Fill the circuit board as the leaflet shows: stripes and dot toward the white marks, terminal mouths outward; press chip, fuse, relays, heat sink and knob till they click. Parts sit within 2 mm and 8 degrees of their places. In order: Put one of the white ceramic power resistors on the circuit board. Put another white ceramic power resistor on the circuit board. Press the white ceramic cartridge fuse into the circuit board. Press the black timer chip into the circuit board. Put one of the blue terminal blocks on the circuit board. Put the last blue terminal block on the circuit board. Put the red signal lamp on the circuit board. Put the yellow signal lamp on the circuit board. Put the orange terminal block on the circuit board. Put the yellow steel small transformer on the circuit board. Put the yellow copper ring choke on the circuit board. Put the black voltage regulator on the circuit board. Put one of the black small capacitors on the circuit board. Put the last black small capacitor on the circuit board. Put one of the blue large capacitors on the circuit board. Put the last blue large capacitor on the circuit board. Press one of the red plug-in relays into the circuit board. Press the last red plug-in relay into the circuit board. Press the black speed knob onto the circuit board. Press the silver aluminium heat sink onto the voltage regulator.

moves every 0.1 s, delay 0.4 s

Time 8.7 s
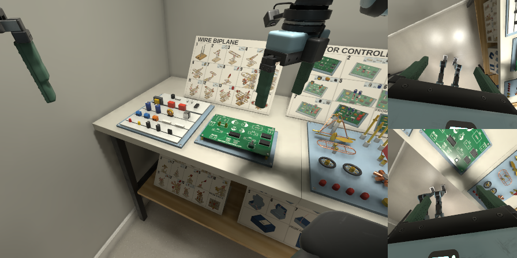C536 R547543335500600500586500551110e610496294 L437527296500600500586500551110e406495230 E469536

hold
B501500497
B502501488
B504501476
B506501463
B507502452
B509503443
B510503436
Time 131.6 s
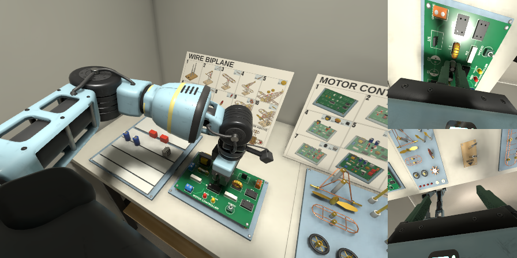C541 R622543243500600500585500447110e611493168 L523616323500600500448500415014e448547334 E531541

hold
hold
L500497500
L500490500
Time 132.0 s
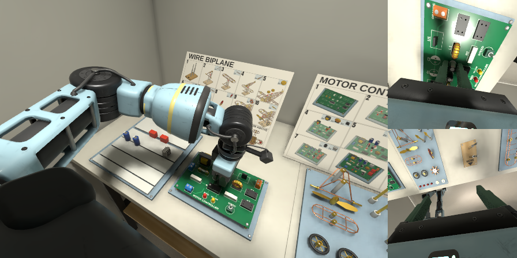C541 R622543243500600500585500447110e611493168 L523617323500600500448500414021e448547334 E531541

L497481501
L492473504
L482474510500500500512
L466486519
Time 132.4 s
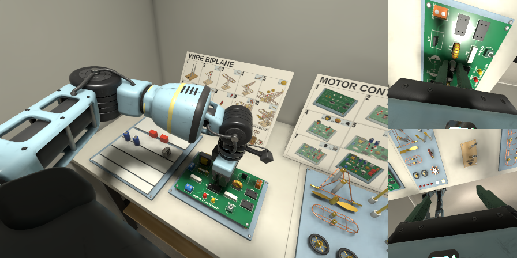C541 R622543243500600500585500447110e611493168 L523615323500600500448500414021e448547334 E531541

L454497526e452496498
L450501528e449497495
L450500527e451499492
L451500527e452501489
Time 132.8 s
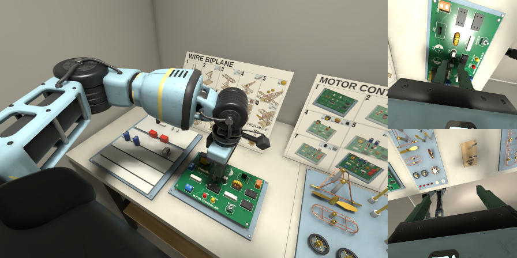C541 R622543243500600500585500447110e611493168 L514606327500600500448500414033e438542335 E531541

L451499528e456501487
L450500528e459501485
L450501527500500500500e460501483
L451500527e466501483
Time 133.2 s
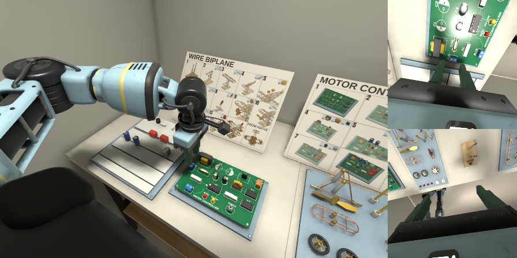C541 R622543243500600500585500447110e611493168 L493606339500600500448500414033e416542331 E531541

L451501527e468502482
L451500528e473501483
L454502526
L460504522
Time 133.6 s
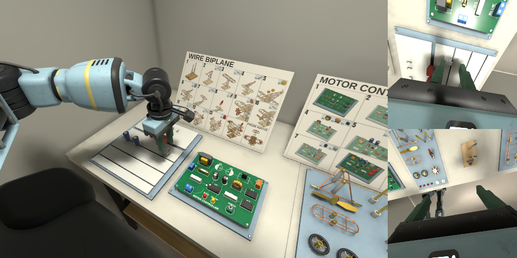C541 R622543243500600500585500447110e611493168 L471606351500600500448500414033e399542324 E531541

L468507518
L478509513
L488507507
L495504503
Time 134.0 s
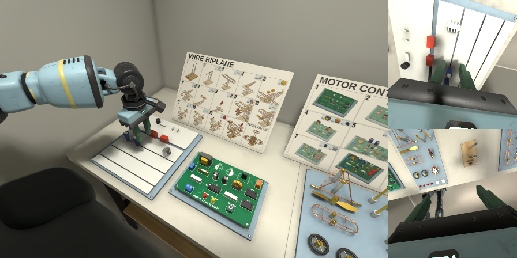C541 R622544243500600500585500447110e611493168 L454606361500600500448500414033e391543319 E531541

hold
hold
L501504500
L501509500
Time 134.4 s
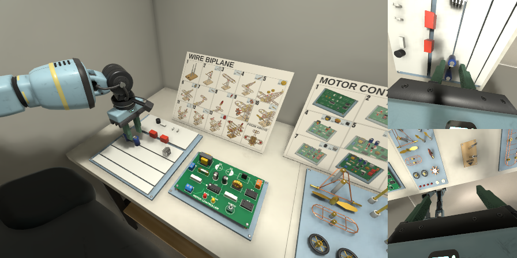C541 R622544243500600500585500447110e611493168 L445610366500600500448500414033e387544316 E531541

L500515500
L500517500
L500514500
L500509500
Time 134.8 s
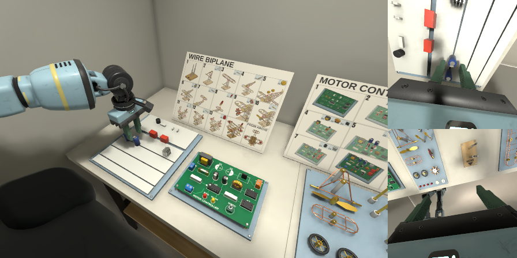C541 R622544243500600500585500447110e611493168 L445612366500600500448500414033e388545316 E531541

hold
hold
L500500500500500500482
hold
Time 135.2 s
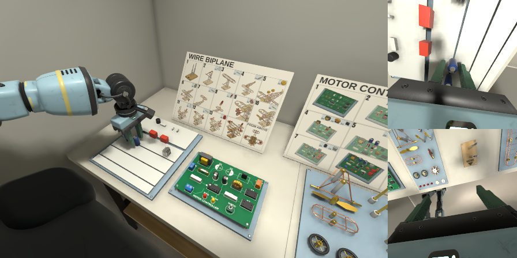C541 R622544243500600500585500447110e611493168 L445617366500600500448500414033e388546317 E531541

hold
hold
hold
L500500500500500500494
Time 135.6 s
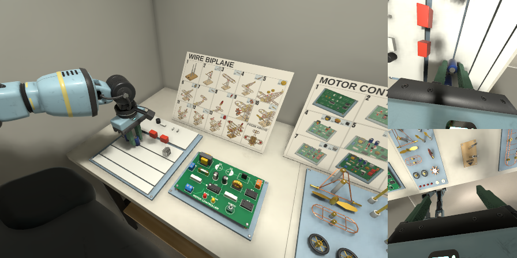C541 R622544243500600500585500447110e611493168 L445618366500600500448500414021e388546317 E531541

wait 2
L501490500
L503478499500503500500
L511467495500512500500
L521463491500523500500e506489505
L532470487500534500500e513489510
L539482484500542500500e518492513
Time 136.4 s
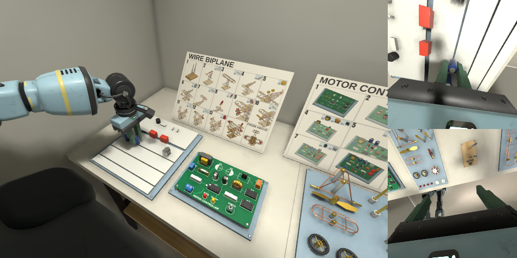C541 R622544243500600500585500447110e611493168 L446613366500600500447500415020e388545317 E531541

L542493483500546501500
L542498483500546500500
L541501482500545500500
L542500482500546500500
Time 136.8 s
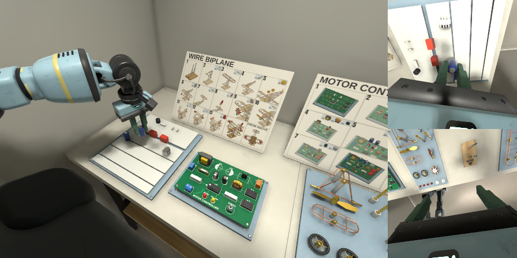C541 R622543243500600500585500447110e611493168 L458600361500600500414500449020e393541320 E531541

L542500483500546500500
L542500483500546500500e532496513
L542500483500546500500e534495512
L542500483500546500500e534496510
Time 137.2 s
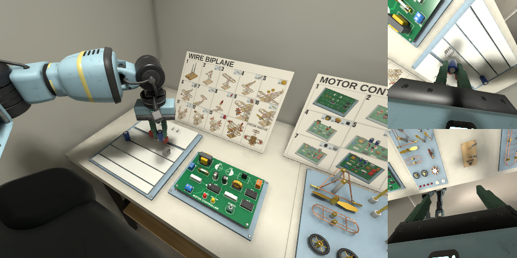C541 R622543243500600500585500447110e611493168 L476600353499600500401499516020e404541327 E531541

L541501483500545500500
L542500483500546499500
L542501483499546500500
L542499483500546500500
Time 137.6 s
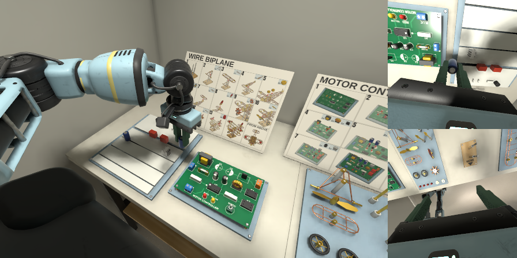C541 R622543243500600500585500447110e611493168 L495600345499600500434499575020e419539332 E531541

L542500482500546500500
L540501483500544500500e539499500
L533507487500536500500
L524514491500526499500
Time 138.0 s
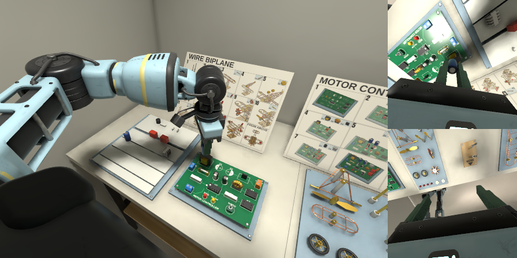C541 R622544243500600500585500447110e611493168 L513601338500600500497500600020e436540334 E531541

L512519495500514499500
L503522499
L500517500
L500510500500500500500
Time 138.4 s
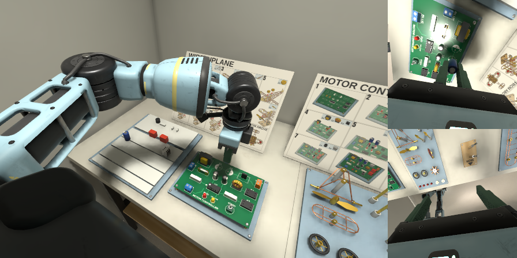C541 R622543243500600500585500447110e611493168 L527603332500600500549500587020e450541334 E531541

L500504500
hold
hold
L500503500
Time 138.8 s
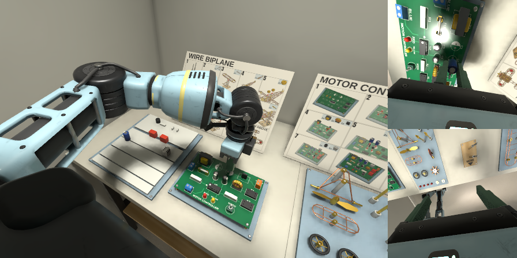C541 R622543243500600500585500447110e611493167 L528610331500600500553500585020e452545334 E531541

L500506500
L500507500
L500506500
L500505500
L500504500
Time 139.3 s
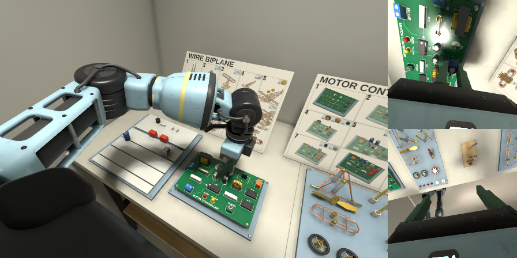C541 R622543243500600500585500447110e611493167 L528611331500600500553500585020e452546334 E531541

L500503500
hold
hold
L500501500500500500510
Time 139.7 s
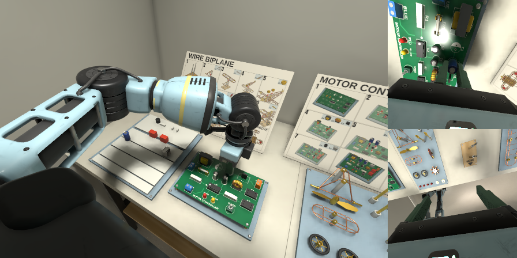C541 R622543243500600500585500447110e611493167 L528614331500600500553500585020e452547334 E531541

L500501500500500500508
hold
hold
L500496500
L500488500
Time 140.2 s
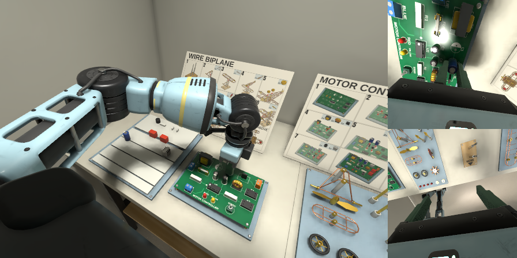C541 R622543243500600500585500447110e611493167 L528614331500600500553500585028e452547334 E531541

L494480503
L482476507
L469480513500500500505
L457489519e458491501
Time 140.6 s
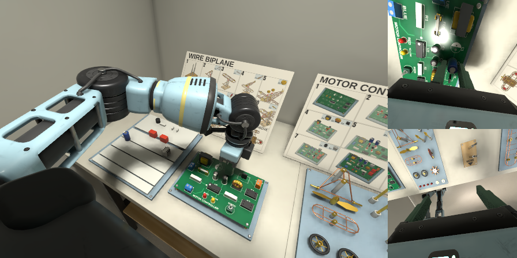C541 R622543243500600500585500447110e611493167 L528612331500600500553500585028e452546334 E531541

L450496522
L449499522
L449500522
L449500522
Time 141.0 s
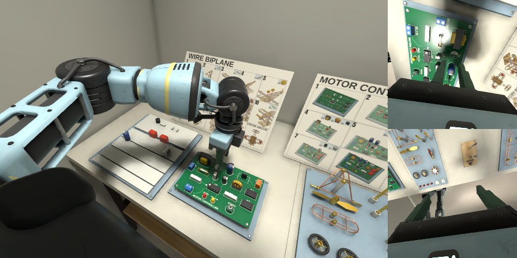C541 R622543243500600500585500447110e611493168 L516605337500600500553500585033e439542335 E531541

L449500522
L450500522e459499486
L450500522e463498485
L449500522e466499484
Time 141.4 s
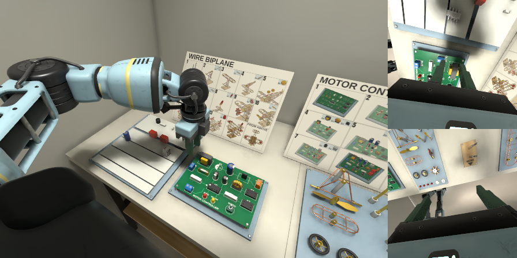C541 R622543243500600500585500447110e611493168 L494604347500600500553500585033e418542332 E531541

L449501522500499500500
L449500522
L449501522
L450501522
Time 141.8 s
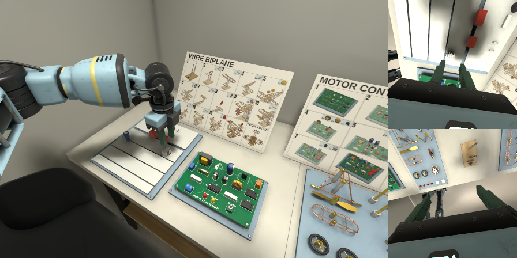C541 R622543243500600500585500447110e611493168 L472604356500600500553500585033e401542325 E531541

L454503520
L460506518
L469509514
L480511509
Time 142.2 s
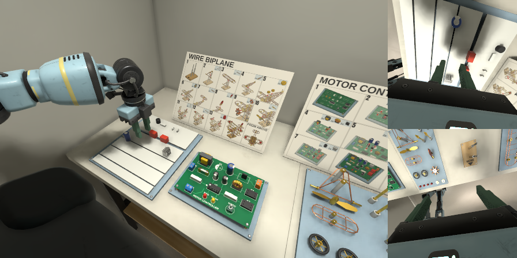C541 R622544243500600500585500447110e611493168 L450605366500600500552500585033e389544318 E531541

L489509504
L496505502
hold
hold
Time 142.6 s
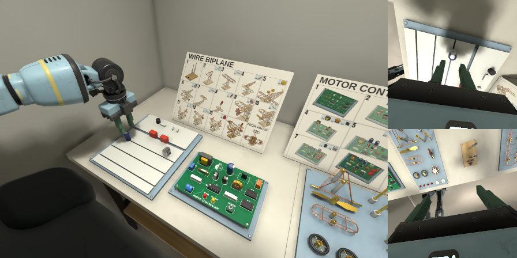C541 R622544243500600500585500447110e611493168 L436608372500600500552500585033e385545314 E531541

hold
L500504500
L500509500
L500515500
L500517500
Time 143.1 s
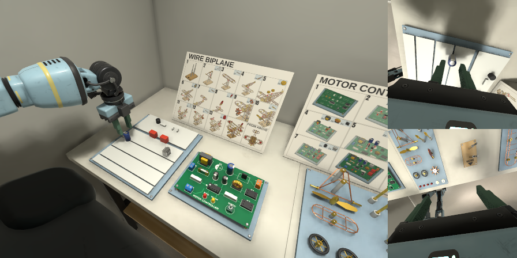C541 R622544243500600500585500447110e611493168 L435610373500600500552500585033e385545314 E531541

L500514500
L500509500
hold
hold
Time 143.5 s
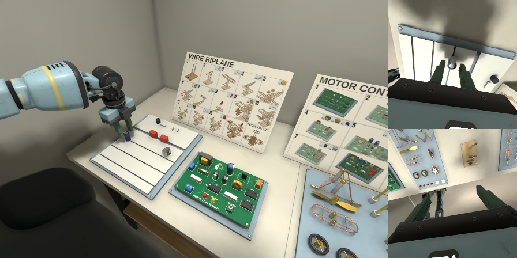C541 R622544243500600500585500447110e611493168 L435615373500600500552500585033e386546315 E531541

L500500500500500500482
hold
hold
hold
